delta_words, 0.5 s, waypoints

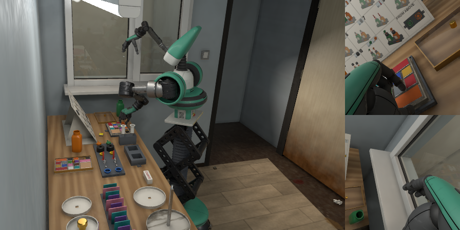R -279 411 2285, 0 100 0, -94 0 34, 96, tips 15 -12 123, 21 106 124, 4 106 125, -12 107 121, -28 104 102. L -285 898 2091, -18 98 -5, 92 19 35, 17, tips 16 -25 124, 16 -69 125, 6 -45 62, -10 -43 56, -22 -42 51. Base. Camera 933, 3 36 93, 100 -9 0

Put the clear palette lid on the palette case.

R right 0t500500500r500500500l500500500 L right 37 up 23 near 14 tipaway 2 ccw 11 tipright 4 open 8t499506500i499494500m500501511r500502508l501502505 B500500500
